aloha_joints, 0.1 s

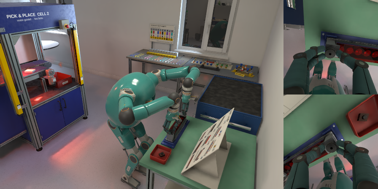R joints 107 85 -59 118 -74 97 -1, 440 -251 103, 1 1 -100, -48 -88 -1, 29, tips 0 -24 145, 12 23 146, -12 23 146. L joints 128 47 -76 104 -73 91 3, 436 9 103, 1 0 -100, 12 -99 0, 26, tips 0 22 145, 12 -22 146, -12 -21 146. Torso joints 382. Base. Camera 773 -1204 874, -45 77 -46, 86 51 1
[2.241, 0.812, -1.331, 1.823, -1.274, 1.582, 0.060, 0.21, 0.000, 0.022, 0.145, 0.012, -0.022, 0.146, -0.012, -0.021, 0.146, 1.868, 1.486, -1.037, 2.063, -1.290, 1.700, -0.014, 0.23, 0.000, -0.024, 0.145, 0.012, 0.023, 0.146, -0.012, 0.023, 0.146, 0.382, 0.000, 0.000, 0.000]

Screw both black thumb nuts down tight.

[2.274, 0.821, -1.376, 1.816, -1.247, 1.549, 0.539, 0.22, 0.000, 0.022, 0.145, 0.012, -0.023, 0.146, -0.012, -0.021, 0.146, 1.832, 1.478, -0.988, 2.069, -1.297, 1.719, -0.501, 0.23, 0.000, -0.023, 0.145, 0.012, 0.023, 0.146, -0.012, 0.023, 0.146, 0.382, 0.000, 0.000, 0.000]
